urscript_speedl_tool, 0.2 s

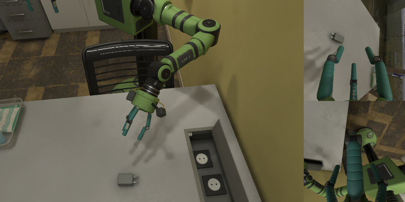R -402 403 804, 0 100 0, -78 0 63, 102. L -90 640 397, -45 58 -68, -31 -82 -48, 62. Camera 1578, -2 77 64, 100 3 0

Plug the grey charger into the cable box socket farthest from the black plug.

speedl(in_tool([0.000, 0.000, 0.000, 0.00, 0.00, 0.00]), a=5) # right
rq_move(0) # right
speedl(in_tool([0.063, -0.089, 0.219, 0.00, 0.00, 0.00]), a=5) # left
rq_move(101) # left
